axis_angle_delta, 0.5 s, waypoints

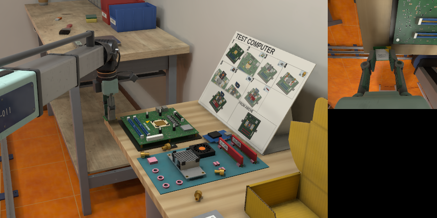R 511 708 27, 0 0 -100, 6 -100 0, 30. Base. Camera 205 -542 628, 34 84 -42, 93 -38 -1

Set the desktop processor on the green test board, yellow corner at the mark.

position: 3.8 -3.5 4.0; rotation: -0.01 -0.01 1.00 48.2; gripper: 0.0
